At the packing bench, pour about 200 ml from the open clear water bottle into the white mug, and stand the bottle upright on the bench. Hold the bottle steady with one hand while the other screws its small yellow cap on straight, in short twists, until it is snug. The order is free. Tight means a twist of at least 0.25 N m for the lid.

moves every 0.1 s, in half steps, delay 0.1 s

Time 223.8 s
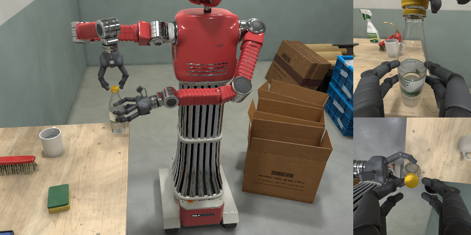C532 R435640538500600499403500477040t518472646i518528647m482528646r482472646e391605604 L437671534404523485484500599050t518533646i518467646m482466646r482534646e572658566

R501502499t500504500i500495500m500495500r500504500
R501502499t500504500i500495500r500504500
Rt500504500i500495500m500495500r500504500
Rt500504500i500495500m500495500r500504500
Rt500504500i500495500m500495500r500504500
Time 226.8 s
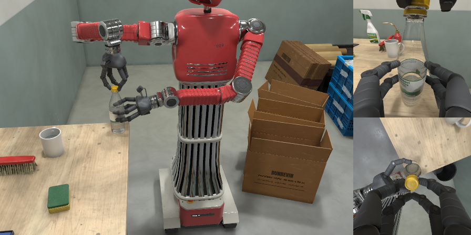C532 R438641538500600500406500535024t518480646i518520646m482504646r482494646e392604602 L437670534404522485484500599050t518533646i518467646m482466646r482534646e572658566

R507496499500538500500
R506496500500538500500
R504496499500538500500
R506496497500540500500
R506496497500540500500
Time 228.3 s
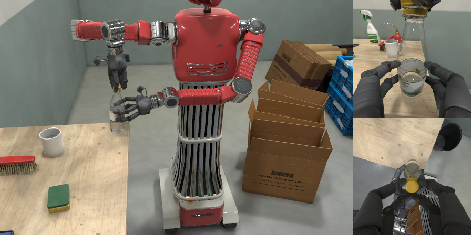C532 R441641536500600500459500591019t519482645i518517645m482504646r482494646e393602599 L437670534404522484484500599049t518533646i518467646m482466646r482534646e573658566

R503496497500526500500 Li500519496
R500496497500518500500t498519491i500472484m500461472r500537474
R500496497500514500500
R501496499500514500500
R500496500500514500500
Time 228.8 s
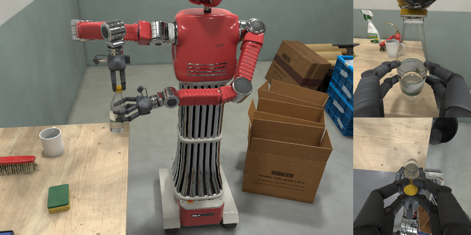C532 R441641535500600500480500598006t520488644i518509643m482504647r482495646e393601598 L437670534404522484484499599048t519532646i518468646m482466646r482534646e573658566

R500496500499512501500t499520489m500460471
hold
R501496501500502500500
hold
R500496500
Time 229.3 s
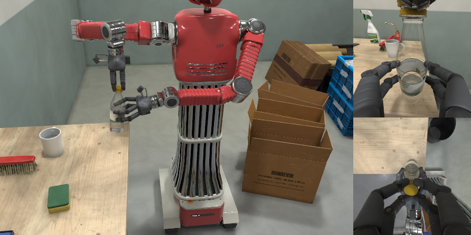C532 R441641534500600500487500599005t519488643i518509643m482503647r482496645e393601598 L437670534404522484484499599048t519532646i518468646m482466646r482534646e573658566

Rt499518491i500475486m500462473r500534477
R497496500t499516492i500478488m500464475r500531479
R494496500t499514493i500480489m500466477r500530481
R489496499t499513494i500481490m500468479r500528483
R489496499m500469479r500527483
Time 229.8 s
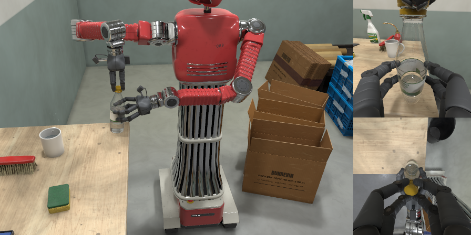C532 R440641534500600500487500599006t519488643i518509643m482503647r482496646e393601598 L437670534404522484484499599049t519532646i518467646m482466646r482534646e573658566

R489498499t499512495i500482491m500469480r500526484
R490498498i500483491m500469480
R492496500i500483492m500470481r500525485 Lt500489498i500521495
R494496500m500470481
Rt499512494r500525485
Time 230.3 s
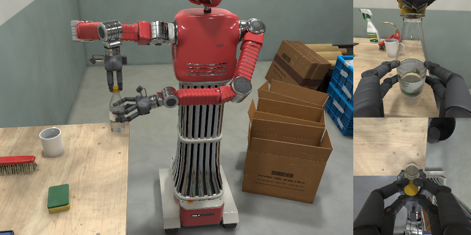C532 R438642534500600500487500599007t519487644i518510644m482504648r482496646e393602599 L437670534404523485484499599049t519532646i518467647m482466646r482533645e572658566

R497496500m500471482r500524486
hold
hold
R500498503500500500500
hold
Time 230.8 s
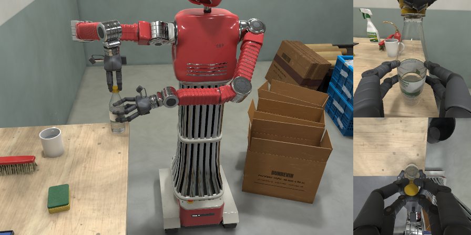C532 R438642534501600500487500599007t519487644i518510644m482504648r482496645e392602600 L437671534404523484484499599049t519532646i518467647m482466646r482534645e572658566

hold
hold
R499496499499498501500t500509496i499485493m500474485r500521489
R499496499497496503500t500504498i500494497m500489495r500509496
R497496500498494504500t500499500i500499500m500501500r500499500
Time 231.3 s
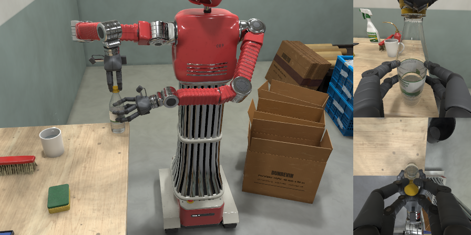C532 R438642534501600500486500599007t519487644i518511644m482504648r482496646e392602600 L437671534404523484484499599049t519532646i518467647m482466646r482534645e572658566

R497496500500490503500i500501500m500502500r500498500
R499496501499484501500m500503500r500497500
R499496501499476501500t500500499i500500499m500504500r500496499
R499496501500450500500t500498500i500501499m500506500r500495500
R500496503500424500500t499492500i500505499m500511500r500490500
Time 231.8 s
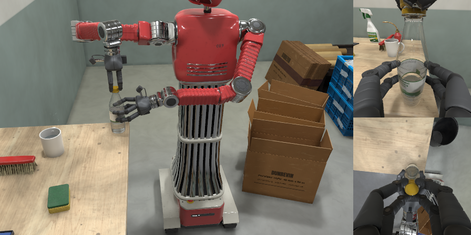C532 R437641534500600500474500596013t520486644i518514645m482506647r482494646e392603600 L437671534404523484484499599049t519532647i518468647m482467645r482534645e572658566

R500496506500414500500t499485502i500510500m500518500r500483501
R501496510500412500500t499484502i500516501m500523499r500479501
R499496511500410500500i500512502m500519499
R498496513500410500500t500496500i500505501m500509499r500492500
R495496512500412500500t500501500i500499501m500502500r500499500
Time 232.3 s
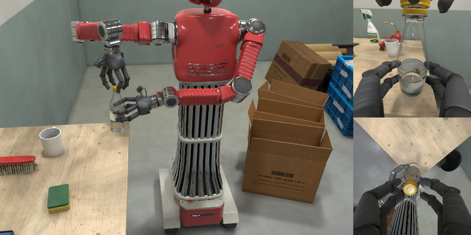C532 R437641536500600500410500543046t518468646i518530646m482530647r482471647e392604601 L437670534404522484484500599049t519532647i518468647m482467645r482534646e572659566

R494496511500410500500m500498500
R491496508500414500500t500503500
R488496505500420500500r500501500
R493496504500450500500t500502500m500498500r500501500
R497496503500480500500
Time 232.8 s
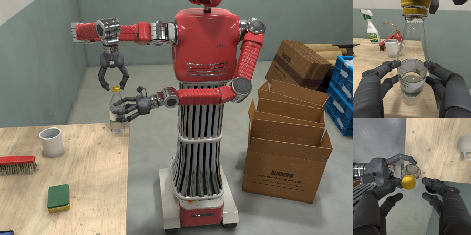C532 R435641538500600500406500467041t519470646i518528647m482529646r482471647e391606603 L437670534404522484484500599049t519533647i518468647m482467645r482534646e572659566

Rt500502501m500499500
hold
Lt500487497i500520494m500522495
Rt500502500
hold
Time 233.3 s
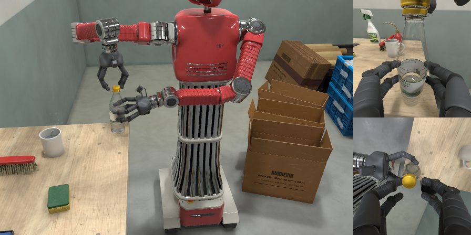C532 R435640538501600500407500463040t519472647i518528647m482528646r482472647e391606603 L437670534404523484484500599049t519532647i518468646m482467645r482534646e572659566

Rt500502499
Rt500502499i500498500m500499500r500502500
R503502503i500494500m500495500r500505500
R505506506t500501500
R504504504i500494500m500495500r500505500
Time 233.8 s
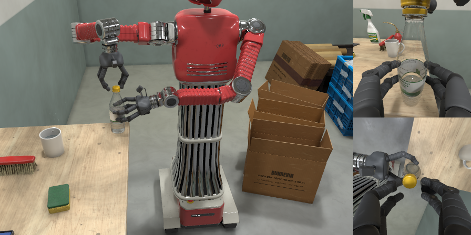C532 R436641538500600500407500463036t519473646i518525647m482526646r482474647e391606603 L437670534404523484484500599048t519532647i518468646m482467646r482534646e572659566

Ri500494500m500495500r500505500
Ri500494500m500495500r500505500
Ri500494500m500495500r500505500
Ri500494500m500495500r500505500
Ri500499499m500495500r500505500
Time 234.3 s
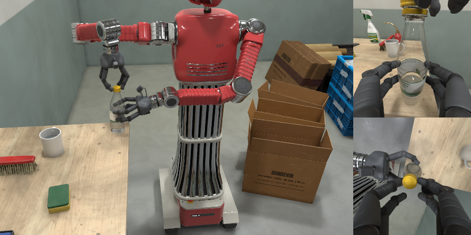C532 R436641538500600500407500463029t519473647i518518647m482519646r482481647e391606603 L437670534404522484484500599048t519532647i518468646m482467646r482534646e572659566

Ri500500499m500495500r500505500
Rm500495500r500505500
Rm500495500r500505500
Rm500495500r500505500
Rm500495500r500505500
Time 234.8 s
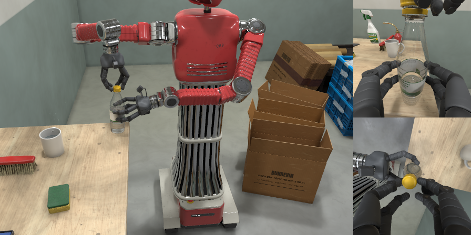C532 R436641538500600500407500463030t519473647i518518647m482512647r482488647e391606603 L437670534404522484484500599048t519532647i518468646m482467646r482534646e572659566

Rm500495500r500505500
Rm500495500r500505500
Rt500506498i500493497m500494497r500507497
Rt500517495i500477491m500480489r500520489
Rt500526490i500465481m500468478r500532478
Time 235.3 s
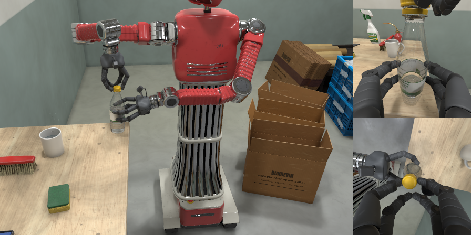C532 R436642538500600500407500463027t519474646i518517646m482506646r482494646e391606603 L437670534404522484484500599048t519532647i518468646m482467646r482534646e572659566

Rt500528488i500462478m500466475r500534475
Rt500529487m500466475r500535475
R501498501500506500500m500466476r500534476
R503496503500516500500
R506496503500526500500t500528488i500462478
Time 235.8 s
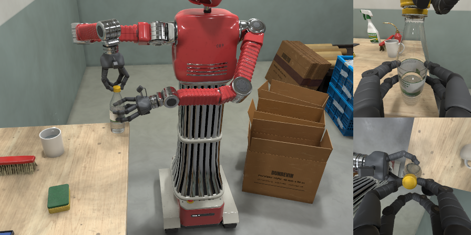C532 R436642538500600500406500465024t519476646i518516646m482505645r482495645e391606603 L437670534404522484484500599048t519532647i518468646m482467646r482534646e572659566

R506496503500532500500
R506496503500534500500
R504498502500532500500
R503498500500522500500
R501496501
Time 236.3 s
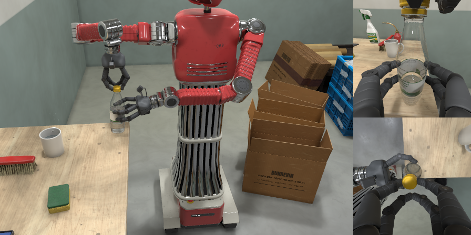C532 R437642539500600500400500493024t517476646i518516646m482505645r482495645e391606602 L437670534404522485485500599048t518532646i518468646m482466646r482533645e573658566

hold
R500498503500500500500 L500498503500500500500i500521494r500479496
hold
L500498500
hold
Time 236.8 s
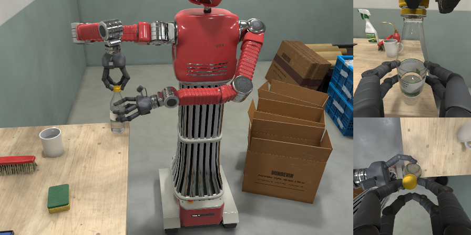C532 R438642539500600500400500493024t517476646i518516646m482505645r482495645e391606602 L437670534404523486486500599049t518532646i518468646m482466646r482533645e573657565

hold
Rt501527489i499464480m500468478r500533478 Lt500488497i500520494m500521494r500480496
Rt501513496i499481492m500483491r500517491 Lt500494499i500510498m500510498r500490499
Rt500499500i500499500m500499500r500501500 Lt500501500i500500501m500500501r500500501
R500498500i500501500m500501500r500499500 Li500499500m500499500r500501500
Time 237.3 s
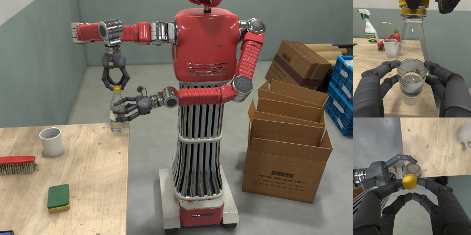C532 R437642539500600500400500493025t517475646i518516646m482505645r482495645e391606602 L437670534404523486486500599049t518532646i518467646m482466646r482534645e573657565

R500498500
Rt500500499m500500499r500500499 Lt500501500i500500499m500500499r500500499
Rt500499500i500501500m500501500r500499500 Li500500499r500501500
Rt500495500i500505500m500505500r500495500 Lt500505500i500496500m500496500r500504500
Rt501490501i500511500m500513501r500487501 Lt500510500i500491500m500492501r500509501
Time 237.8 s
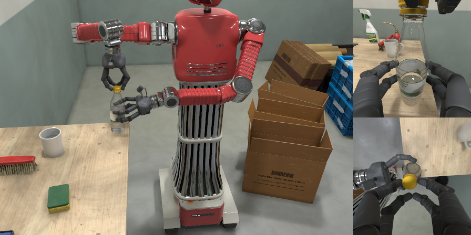C532 R437642539500600500400500494030t517472646i518519646m482508645r482492646e391606602 L437670534404523485485500599056t518536646i518464647m482463646r482537646e573658565

Rt501488500i500514500m500520501r500480501 Lt500513500i500488500m500487501r500512501
Rt501488500i500513500m500524501r500477501 Lt500512500i500488500m500488500r500512501
Rt501491500i500511500m500520500r500480500 Lt500510500i500489500m500489500r500511500
Rm500513500 Lm500494500r500507500
Rt500499500 Lm500497500r500503500
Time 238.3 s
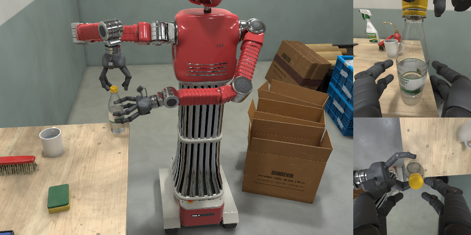C532 R437642539500600500400500494063t518457647i518536647m482534647r482466647e391606602 L437670534404522485485500599088t518552647i518449647m482447647r482552647e573658565

Rt500501500
Rt500502500
Rt500503500
Rt500503500
Rt500503500
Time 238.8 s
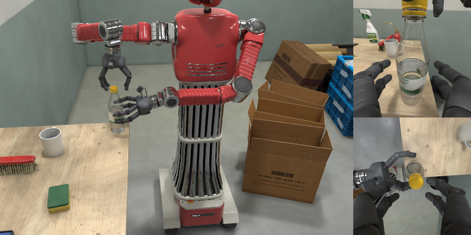C532 R437642539500600500400500494064t518458647i518538647m482538647r482462647e391606602 L437670534404522485485500599092t518554647i518446647m482446647r482554647e573658566

Rt500503500
hold
R500486503 L510494502
R500470503 L525490504
R496450498499500501500 L546486507
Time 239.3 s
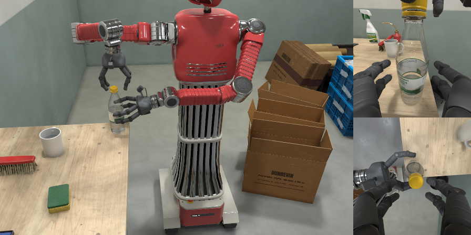C532 R437640539500600500400500494061t518461647i518538647m482538647r482462647e392605602 L438670534404523485485500599092t518554647i518446647m482446647r482554647e575659565

R490436495494498503500 L563484510
R475438487487496506500 L570478512
R456454478481496512500 L569474513
R443466470477494513500 L566468513
R438472467472492514500 L565464512
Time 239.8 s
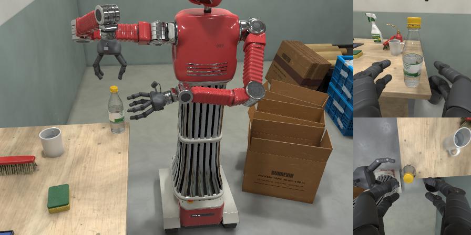C532 R430626534494599489401493491061t518461647i518538647m482538647r482462647e392604602 L456665537404523485484500599092t518554647i518446647m482446647r482554647e593664566

R442476469474492513500 L559460509
R447478475477494513500 L551460508
R457482479481496512500 L539468508
R471486486485496508500 L527476506
R486492494493498504500 L514486504
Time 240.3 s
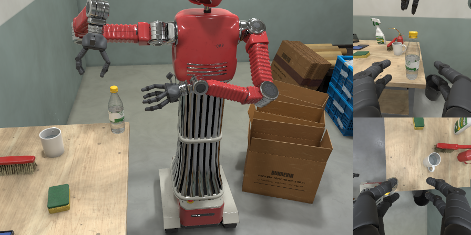C532 R416621526485594468403480488061t518461647i518538647m482538647r482462647e390607607 L470656539404523485485500599092t518554647i518446647m482446647r482554647e604663565

hold
R500498500 L500498500
hold
hold
hold
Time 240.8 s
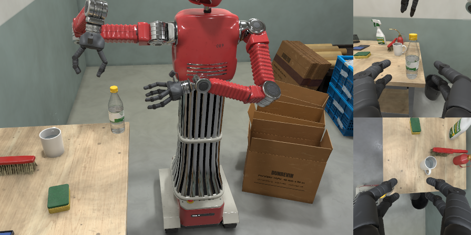C532 R415620525484593466403479488061t518461647i518538647m482538647r482462647e390607607 L471655539404522485485500599092t518554647i518446647m482446647r482554647e605663565

hold
hold
hold
hold
hold
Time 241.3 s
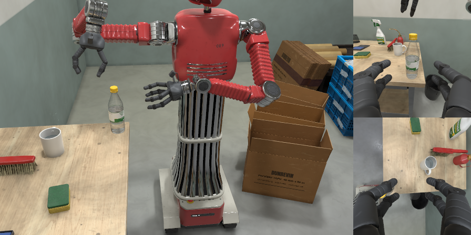C532 R415620525484593466403479488061t518461647i518538647m482538647r482462647e390607607 L471655539404522485485500599092t518554647i518446647m482446647r482554647e605663565

hold
hold
hold
hold
hold
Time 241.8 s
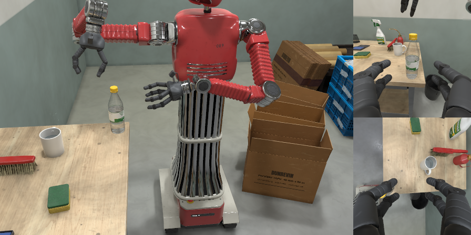C532 R415620525484593466403479488061t518461647i518538647m482538647r482462647e390607607 L471655539404522485485500599092t518554647i518446647m482446647r482554647e605663565

hold
hold
hold
hold
hold
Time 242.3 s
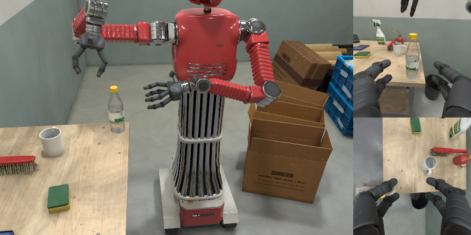C532 R415620525484593466403479488061t518461647i518538647m482538647r482462647e390607607 L471655539404522485485500599092t518554647i518446647m482446647r482554647e605663565

done
